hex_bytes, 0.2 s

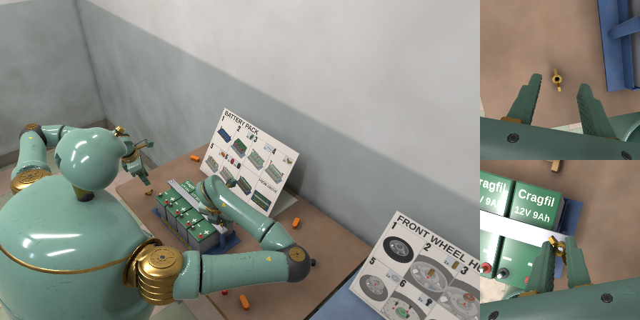R -43 873 765, 11 95 29, 94 0 -34, 14. L -358 929 1036, 29 95 10, 33 0 -94, 42. Base. Camera 1800, 1 62 78, 100 -2 0

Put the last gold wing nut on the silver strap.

800800800800800800FFF7A77FC8F581680D7B69D1800800800
